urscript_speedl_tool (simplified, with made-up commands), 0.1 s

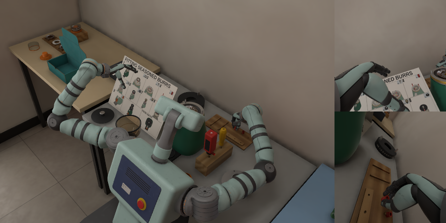R 362 1125 1177, 1 100 -1, -25 1 97, 6, tips 13 28 104, 20 46 106, 5 46 106. L -169 862 1225, 62 78 -3, -51 37 -78, 81, tips 13 10 103, 18 -89 104, 3 -89 105. Base. Camera 1193, 1 66 76, 100 -1 0

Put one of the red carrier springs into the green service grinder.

right: speedl(in_tool([0.146, 0.074, -0.148, 0.00, 0.00, 0.00]), a=5)
right: rq_move(255)
right: set_thumb([0.000, 0.000, 0.000])
right: set_index([0.000, 0.000, 0.000])
right: set_middle([0.000, 0.000, 0.000])
left: speedl(in_tool([0.000, 0.000, 0.000, 0.00, 0.00, 0.00]), a=5)
left: rq_move(0)
left: set_thumb([0.000, 0.000, 0.000])
left: set_index([0.000, 0.000, 0.000])
left: set_middle([0.000, 0.000, 0.000])
set_base([0.000, 0.000, 0.00])
